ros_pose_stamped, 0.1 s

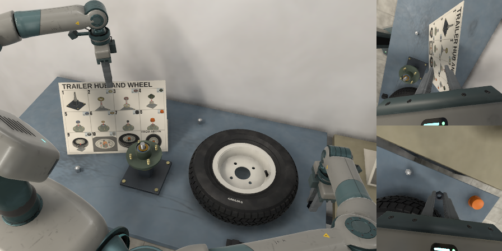R 673 -496 69, 0 0 -100, -90 -44 0, 23. L 637 316 322, -1 0 -100, 73 68 0, 37. Base. Camera -66 -404 1086, 61 33 -72, 49 -87 1
right_pose: {position: {x: 0.6726, y: -0.4959, z: 0.0688}, orientation: {x: -0.848, y: 0.530, z: -0.002, w: 0.002}}
right_gripper: {position: 0.0233}
left_pose: {position: {x: 0.6373, y: 0.3157, z: 0.3222}, orientation: {x: -0.401, y: -0.916, z: 0.001, w: 0.003}}
left_gripper: {position: 0.0367}
base: {forward: 0.0000, left: 0.0000, turn_left: 0.000}

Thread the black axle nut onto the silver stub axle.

right_pose: {position: {x: 0.6669, y: -0.4724, z: 0.1281}, orientation: {x: -0.876, y: 0.483, z: 0.003, w: 0.000}}
right_gripper: {position: 0.0000}
left_pose: {position: {x: 0.6373, y: 0.3162, z: 0.3221}, orientation: {x: -0.401, y: -0.916, z: 0.001, w: 0.003}}
base: {forward: 0.0000, left: -0.0001, turn_left: 0.000}
